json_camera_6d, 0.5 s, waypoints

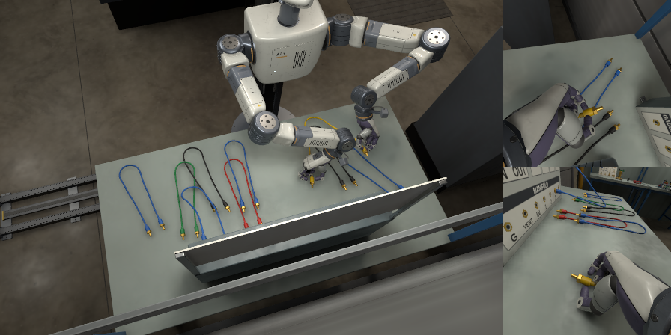R 242 54 1455, -2 77 64, -100 0 -3, 14, tips 18 26 106, 17 68 107, 7 44 74, -10 41 65, -21 39 59. L 433 -63 1401, -34 89 29, -82 -13 -56, 3, tips 17 -34 106, 18 -58 109, 7 -45 62, -10 -43 55, -22 -42 51. Base. Camera 1350, 2 -39 -92
{"right": {"position": [0.242, 0.054, 1.455], "rotation": [0.018, 0.642, -0.767, -1.000, -0.003, -0.026], "gripper": 0.014, "thumb": [0.018, 0.026, 0.106], "index": [0.017, 0.068, 0.107], "middle": [0.007, 0.044, 0.074], "ring": [-0.010, 0.041, 0.065], "little": [-0.021, 0.039, 0.059]}, "left": {"position": [0.433, -0.063, 1.401], "rotation": [0.465, 0.429, -0.774, -0.817, -0.129, -0.563], "gripper": 0.003, "thumb": [0.017, -0.034, 0.106], "index": [0.018, -0.058, 0.109], "middle": [0.007, -0.045, 0.062], "ring": [-0.010, -0.043, 0.055], "little": [-0.022, -0.042, 0.051]}, "base": [0.000, 0.000, 0.000]}

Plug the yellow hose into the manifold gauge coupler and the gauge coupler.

{"right": {"position": [0.241, 0.055, 1.458], "rotation": [0.018, 0.642, -0.767, -1.000, -0.002, -0.025], "gripper": 0.009, "thumb": [0.017, 0.030, 0.107], "index": [0.018, 0.063, 0.108], "middle": [0.007, 0.044, 0.075], "ring": [-0.010, 0.041, 0.065], "little": [-0.021, 0.039, 0.059]}, "left": {"position": [0.433, -0.063, 1.401], "rotation": [0.465, 0.430, -0.774, -0.817, -0.129, -0.562], "gripper": 0.000, "thumb": [0.018, -0.044, 0.101], "index": [0.021, -0.046, 0.102], "middle": [0.007, -0.044, 0.062], "ring": [-0.011, -0.044, 0.055], "little": [-0.021, -0.041, 0.050]}, "base": [0.000, 0.000, 0.000]}
